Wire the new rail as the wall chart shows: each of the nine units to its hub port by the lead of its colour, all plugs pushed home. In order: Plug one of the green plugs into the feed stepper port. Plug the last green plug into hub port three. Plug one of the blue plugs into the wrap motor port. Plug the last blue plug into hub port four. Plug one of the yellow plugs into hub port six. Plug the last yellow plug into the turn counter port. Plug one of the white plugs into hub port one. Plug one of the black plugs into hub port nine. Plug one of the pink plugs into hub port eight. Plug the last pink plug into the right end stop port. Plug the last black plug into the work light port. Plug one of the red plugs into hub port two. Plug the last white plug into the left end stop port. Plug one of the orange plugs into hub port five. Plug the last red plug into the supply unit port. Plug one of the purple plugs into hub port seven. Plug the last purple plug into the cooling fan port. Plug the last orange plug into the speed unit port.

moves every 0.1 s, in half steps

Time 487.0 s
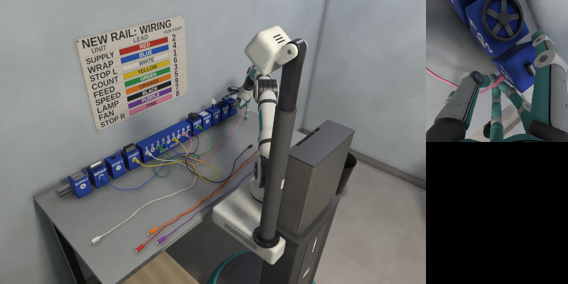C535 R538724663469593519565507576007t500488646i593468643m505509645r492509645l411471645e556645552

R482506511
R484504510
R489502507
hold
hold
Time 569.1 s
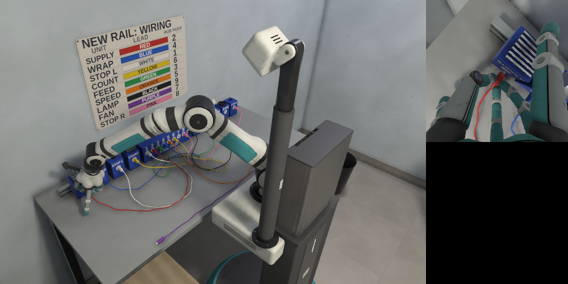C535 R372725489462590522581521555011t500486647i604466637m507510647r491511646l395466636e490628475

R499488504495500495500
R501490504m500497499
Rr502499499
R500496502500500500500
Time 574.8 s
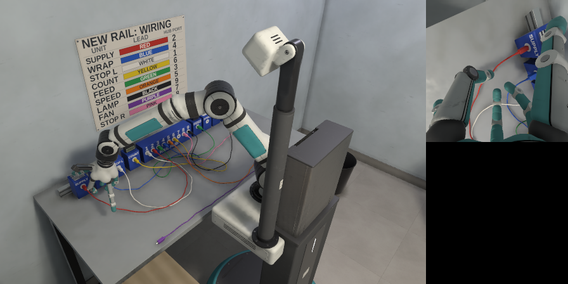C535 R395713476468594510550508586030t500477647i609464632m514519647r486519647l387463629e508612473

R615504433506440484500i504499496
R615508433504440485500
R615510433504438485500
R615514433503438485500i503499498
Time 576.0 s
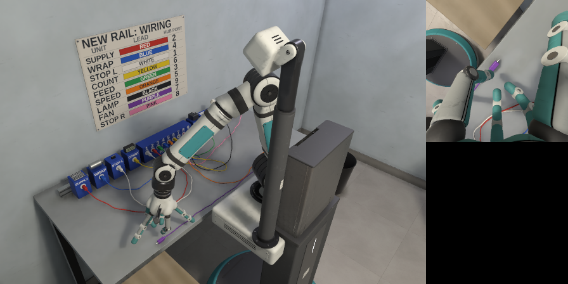C535 R454726441488599490444501583030t500477647i613463629m514519647r486519647l387463629e538601469

R504506499
hold
hold
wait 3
R500500502
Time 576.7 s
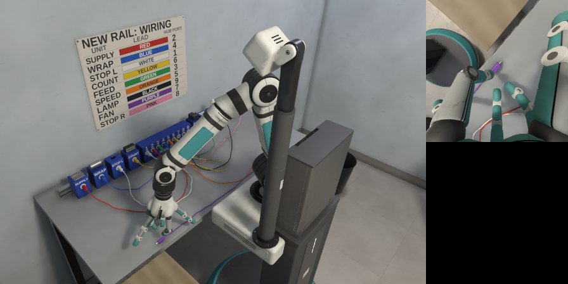C535 R454727440488599489443502582030t500477647i613463629m514519647r486519647l387463629e538601469

hold
hold
hold
R507516494500494500500t500503500m498497500r502497500
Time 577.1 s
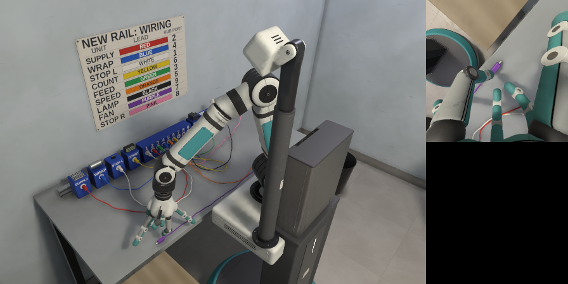C535 R454727440488599489443502582030t500477647i613463629m514519647r486519647l387463629e537601469

R509532487500488498500t500504499i499501501m498498499r502497499
R506536490500490498500t500502500m499499500r501499500
R503530497t500501499m499499499r501499499
R502520500t500504498i498500502m498497498r502497498l501501501
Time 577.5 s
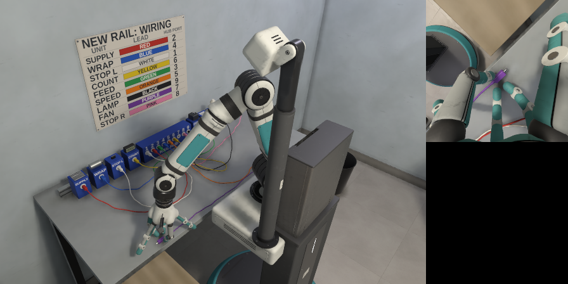C535 R455735439490599489438503579024t500480646i612464630m512517646r488516646l387463629e532602467

R502512501t500502500i501499499m499498500r502498500l500501500
R502506501t500503501m498497501r502497501l500500499
Rt500502501l499499499
R502502500t500504500m498497500r502497501
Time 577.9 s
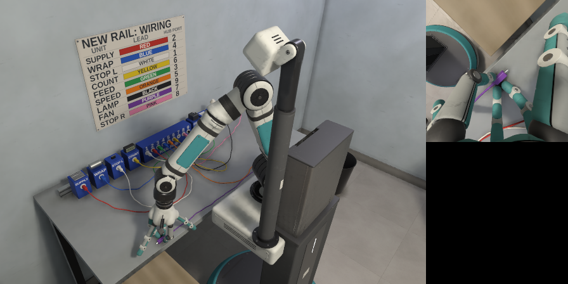C535 R455736439490599489438503579017t500484646i612463630m510514647r491513646l387463629e531602467

Rt500505500i501500499m497496500r502497501
Rm497496500r502497501
Rt500501500m497496500r499501501
R502504500t500502499m499498499r500499500
R502504500t500506497i500500499m497496497r502497498l502501502
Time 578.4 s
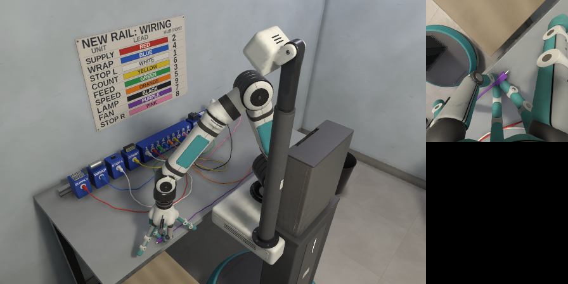C535 R455736439490599489438503579011t500486647i611464631m508511648r493510646l387463629e531603467

R502496500t500510495i497501502m496494495r504494496l505502504
R502488500t500510494i494502505m495493495r505493496l507502506
R502474500t500510494i495502504l506502505
R502464501t500508496i496501503r504494497l506502505
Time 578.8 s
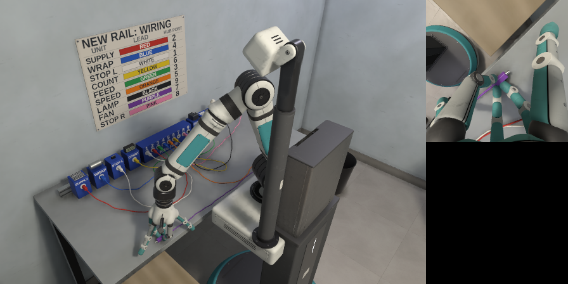C535 R455734438490599489438503579009t500488646i603467638m508511647r493510646l393465634e533602468

R502458501t500506497m496495497r503495498l506502505
R500460502i499500500r503495497l506502504
R500474500l506502504
hold
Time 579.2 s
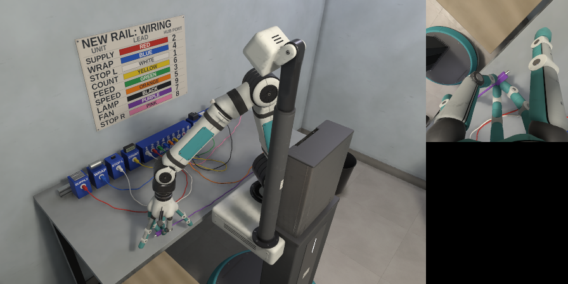C535 R455726439490599489438503579009t500488647i597468642m508511647r493510646l401468640e538601469

Ri503499498l506502503
hold
R503496503l505502503
R502482518500502500500l505502502
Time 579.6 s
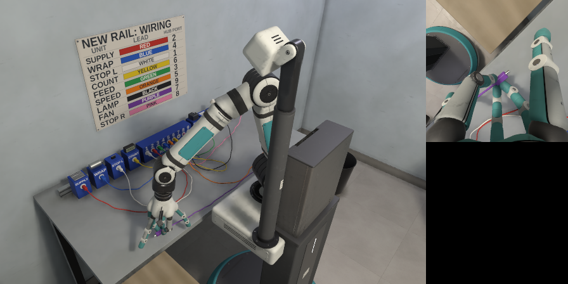C535 R455726438490599489438503579009t500488647i597468642m508511647r493510646l406469643e538601469

R503468536500504502500
R506464558502510501500
R509466578502518500500
R514468598502524500500
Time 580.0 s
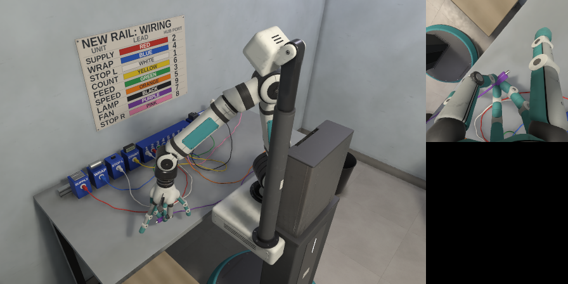C535 R456720448489599490443502582009t500488647i598468641m508511647r493510646l411471645e546599473

R519472613504528501500t500508495m496493495r504494496
R526478621505532503500t500509495m495493495
R529482627505536503500t500510494m495492495r505493495
R531486628505538503500
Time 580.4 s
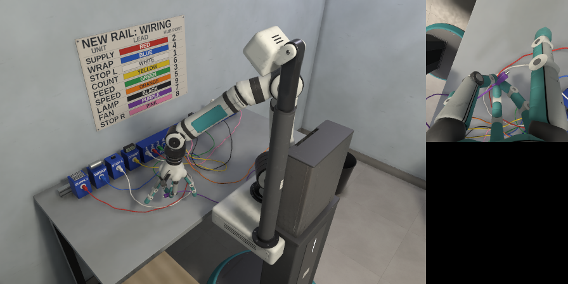C535 R461714477485599495466500594009t500488646i598468641m508511646r493510646l411471645e557599474

R535488625505540503500
R537490625505540503500
R537492627505540505500
R539494626506542507500
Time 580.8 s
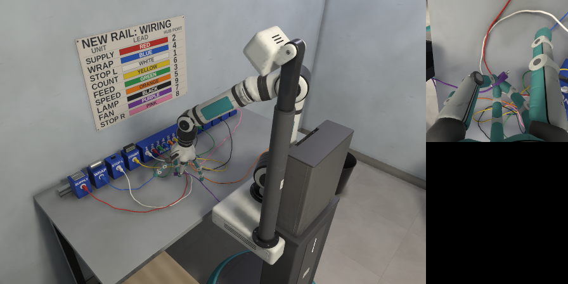C535 R468712505481598502496498600009t500488646i598468641m508511646r493510646l411471645e562599472

R539494626504544507500
R541494626504544507500
R541496626504544509500
R539496626503546512500
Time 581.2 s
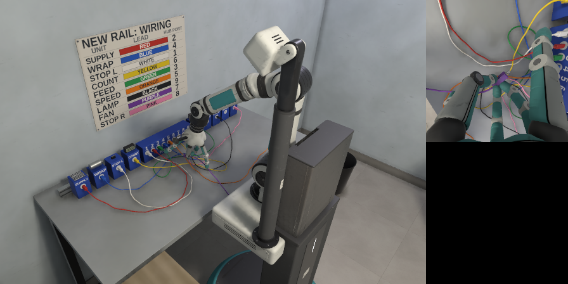C535 R476711532477597510529497596009t500488646i598468641m508511646r493510646l411471645e560599471

R537498627501550512500
R531500628501552514500
R523504626501554514500
R495516613500550516500
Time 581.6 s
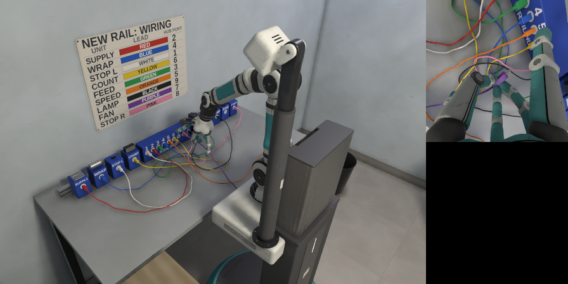C535 R482711557473594518559502581009t500488646i598468641m508511646r493510646l411471645e552599479

R465530593500542516500
R450540566500528510500
R446542540501512504500
R455536525502504501500
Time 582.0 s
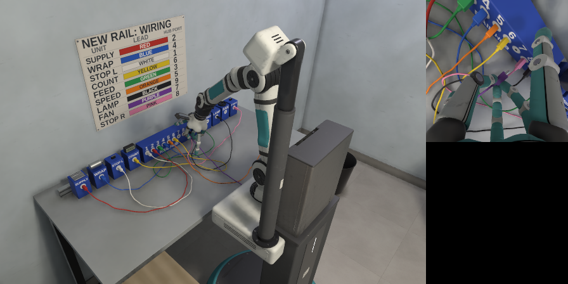C535 R473719576470592524578509562009t500488646i598468641m508511646r493510646l411471645e542602494

R468528520
R484516510
R497504503t500506497m496495497r503496498l501500501
hold
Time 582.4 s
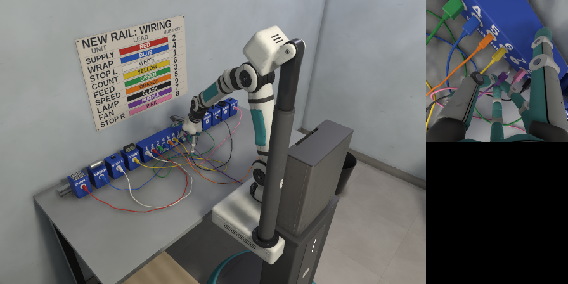C535 R469723578470592525578509562009t500488646i598468641m508511646r493510646l411471645e537604498

hold
Rr503495497
hold
hold
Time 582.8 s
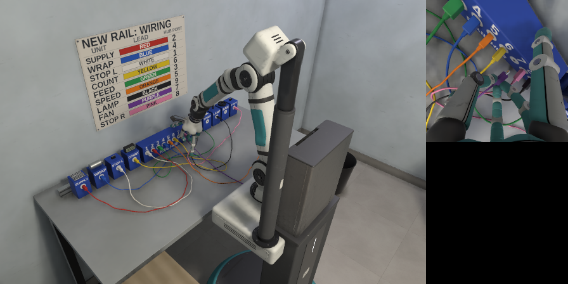C535 R469723578470592525578509562009t500488646i598468641m508511647r493510646l412471645e537604498

R503498497
hold
hold
hold
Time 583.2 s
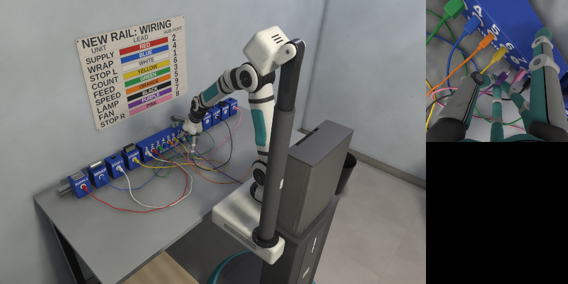C535 R469723578470592525578509562009t500488646i598468641m508511647r493510646l412471645e538604498

R496500507t500505497m497496497r502496497l498500499
R489502513498500500500t500504498i504499497m498496498r502497498l496499498
R491506513i505498496m498497498l493498496
R494506510500500500500t500503498i506498495r501498499l492497496
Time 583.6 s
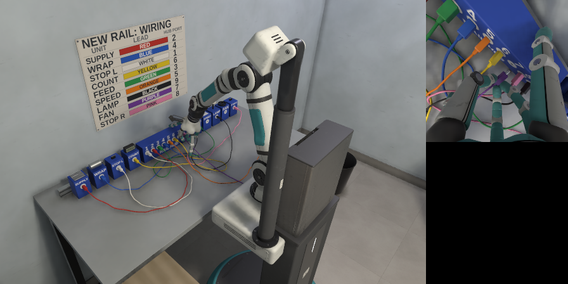C535 R467724581470592524578509562010t500487647i599468641m508511647r493510646l407470643e536605500

R495508505i507498495l493497496
R497510503l494498497
R500508502i506498495m498497499l496499497
Rt500503499i504499497l496499498
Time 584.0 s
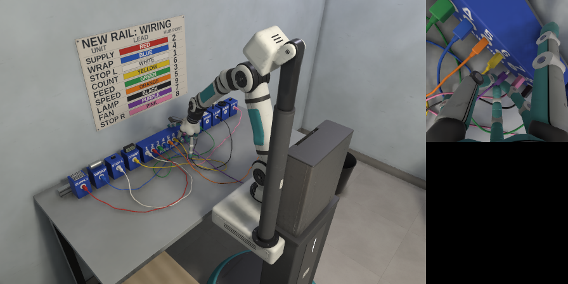C535 R466726581470592524578509562010t500487646i604466637m508511647r493510646l400468640e534606502

Ri503499497l497499498
Rm499498498r501499499l497499498
Ri503499497l495498496
hold
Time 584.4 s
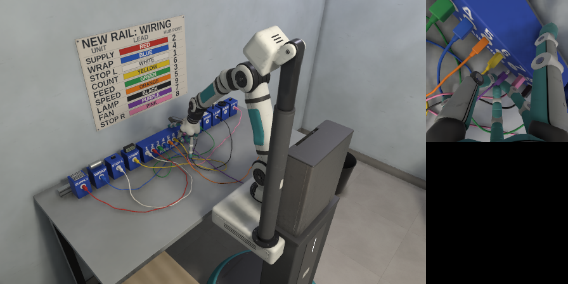C535 R466726581470592524578509562010t500487647i603467638m508511647r493510646l398467639e534606502

Ri505498496
hold
hold
R497500505
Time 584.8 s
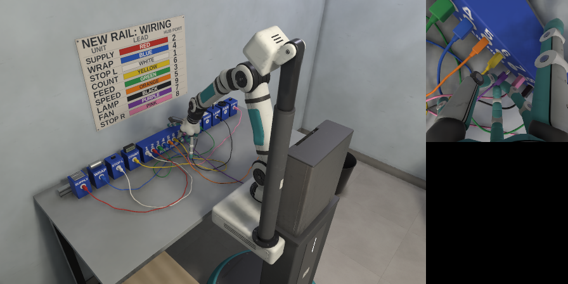C535 R466726581470592524578509562010t500487647i607465634m508511646r493510646l392465634e534606502

R492502508500500502500
R492500510
R492498510
R492496510
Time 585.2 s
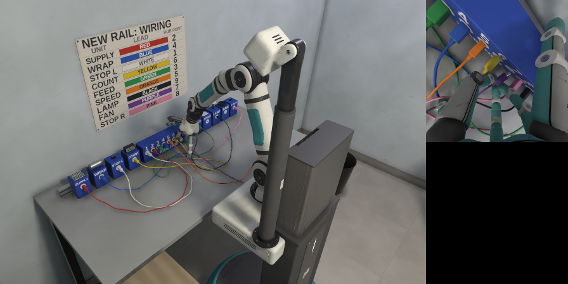C535 R464726583470592525578509561010t500487647i608465634m503511645r490510646l392465634e533607503

R494494508
R496492507498498499500m504498501l499500499
R499492504
R499490504498500499500
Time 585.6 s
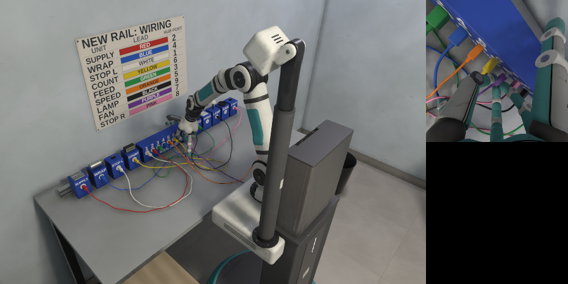C535 R464725583470593523578509562011t500487647i608465634m506511646r491511647l393465634e533607504

R499490504498500499500
hold
hold
hold
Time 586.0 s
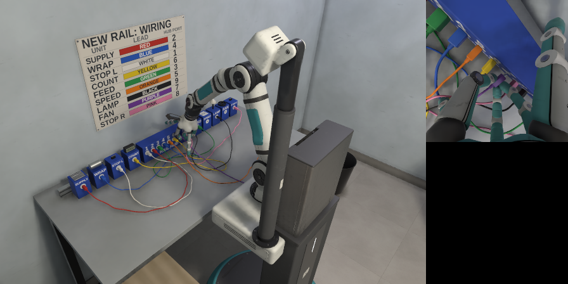C535 R463724584471593522578509562011t500487647i608465634m507511647r492512647l394465635e533607504

R505498497l498499498
R509498494500498500500r502497499
R509498494498488500500t500504498m499497499
R506498499496480499500l498499498
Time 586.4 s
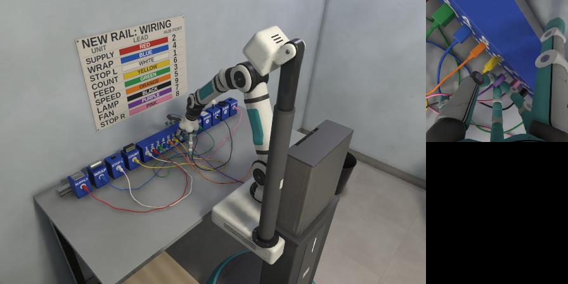C535 R464724583470593520574510566011t500487647i608465634m507511647r493512647l395466636e533607504

R502498501498486499500
hold
hold
R500500500
R498502500
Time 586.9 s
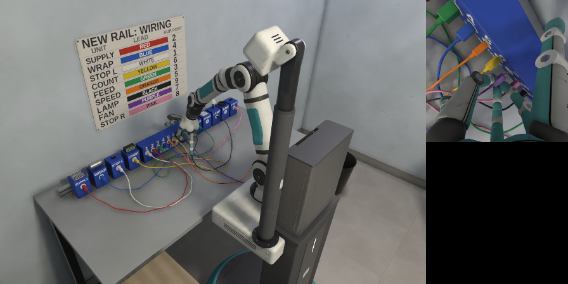C535 R464724583470594518572510569011t500487647i608465634m507511647r493511647l395466636e533607505

R499502502
R499498504
R497498505
R497498503
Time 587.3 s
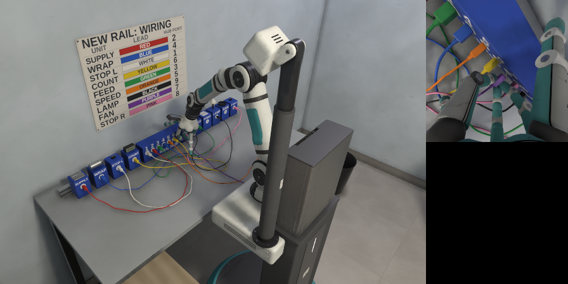C535 R463725584470594518572510569011t500487647i608465634m507511647r493511647l395466636e532608506

hold
hold
hold
R502498500506496507500
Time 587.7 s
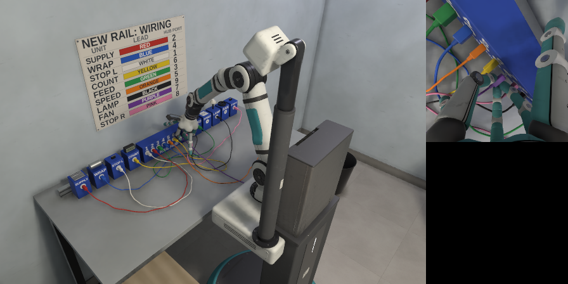C535 R463725584470594518572510569011t500487647i608465634m507511647r492511647l395466636e532608506

R502498500511494512500
R502498501509496510500
hold
hold
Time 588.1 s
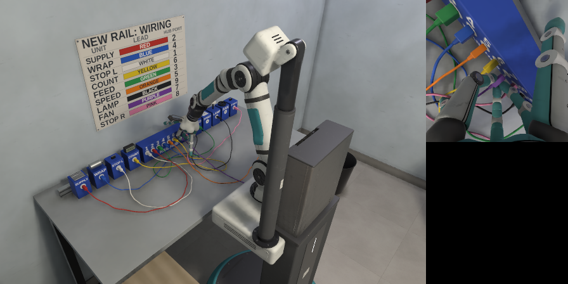C535 R463724584464591522569511572011t500487647i608465634m506512647r492511647l395466636e534607504

hold
Rt500511494m496492495r506492495
Rt500521487i499501501m491484489r511484489l498500498
R501498504t500529478i497501503m485477481r516478481l500501500
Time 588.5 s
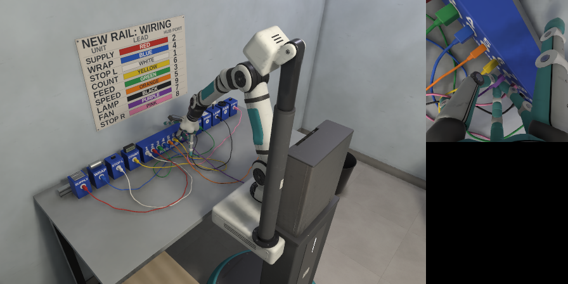C535 R463725584463591522569511572009t500488647i608465634m506511646r493510647l396466637e534607505

R498498507t500530477i495502504m485477481r516477480l502501501
Ri494502504l502500501
R497496505i496501503l501500501
hold
